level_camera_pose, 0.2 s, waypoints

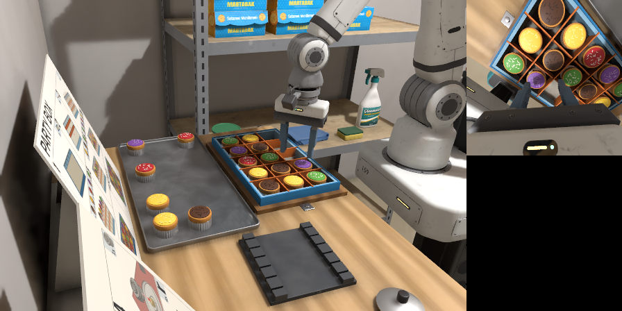R 158 404 812, 0 100 0, -92 0 39, 53. Base. Camera 1250, 1 46 89, 100 -2 0
R539601453500600500408500539053 B500500500

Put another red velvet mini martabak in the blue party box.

R528599458500600501408500539053
